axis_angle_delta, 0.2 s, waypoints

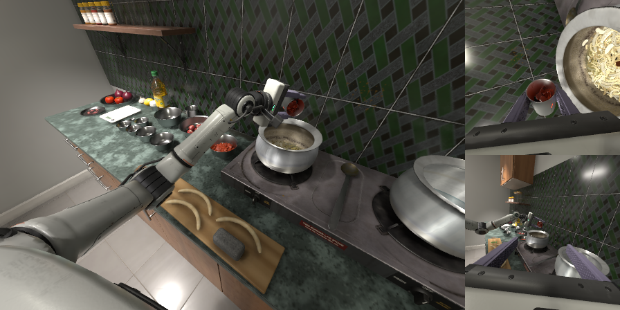R 307 -341 365, 74 67 -7, 67 -74 0, 128. L 743 46 306, 82 -51 -27, -19 21 -96, 57. Base. Head 23 40. Camera 148 33 547, 70 30 -64, 39 -92 0

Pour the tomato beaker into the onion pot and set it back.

right position: 0.0 0.0 0.0
left position: 0.0 0.0 -0.2; rotation: 0.73 -0.64 -0.25 14.9; gripper: 5.4
base: 0.0 0.0 0.0
